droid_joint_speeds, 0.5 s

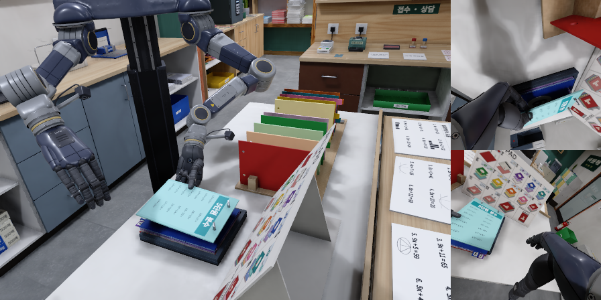R joints 19 76 -48 43 63 -71 -23, 710 -160 188, 0 0 -100, 81 58 0, 96, tips 15 -12 123, 21 106 124, 4 106 125, -13 107 122, -28 104 102. L joints 38 59 -105 87 12 -36 -108, 619 60 69, 95 -32 1, 4 14 99, 0, tips 16 -39 124, 17 -52 125, 6 -45 62, -10 -43 56, -22 -42 51. Torso joints 574. Base. Camera 1318 5 562, -85 19 -48, 25 97 -6

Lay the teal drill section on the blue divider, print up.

[0.00, 0.00, 0.00, 0.00, 0.00, 0.00, 0.00, 0.00, 0.000, 0.000, 0.000, 0.000, 0.000, 0.000, 0.000, 0.000, 0.000, 0.000, 0.000, 0.000, 0.000, 0.000, 0.000, -0.04, 0.02, -0.02, -0.06, 0.08, 0.01, -0.01, 1.00, 0.000, 0.000, 0.000, 0.000, 0.000, 0.000, 0.000, 0.000, 0.000, 0.000, 0.000, 0.000, 0.000, 0.000, 0.000, 0.000, 0.000, 0.000, 0.000]
